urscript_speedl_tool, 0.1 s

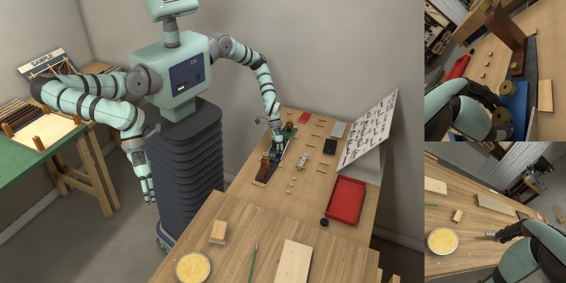R -208 661 615, 1 100 0, 29 0 -96, 81, tips 13 -10 103, 18 89 104, 3 90 105. L 267 1041 1190, 0 100 -1, -30 1 95, 26, tips 16 -20 104, 20 -58 105, 6 -60 105. Base. Camera 1081, -3 63 77, 100 5 0

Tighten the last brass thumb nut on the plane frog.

speedl(in_tool([0.000, 0.000, 0.000, 0.00, 0.00, 0.00]), a=5) # right
rq_move(0) # right
set_thumb([0.000, 0.000, 0.000]) # right
set_index([0.000, 0.000, 0.000]) # right
set_middle([0.000, 0.000, 0.000]) # right
speedl(in_tool([-0.006, 0.002, -0.003, -0.02, -0.01, -0.10]), a=5) # left
rq_move(171) # left
set_thumb([0.000, 0.000, 0.000]) # left
set_index([0.000, 0.000, 0.000]) # left
set_middle([0.000, 0.000, 0.000]) # left
set_base([0.000, 0.000, 0.00])
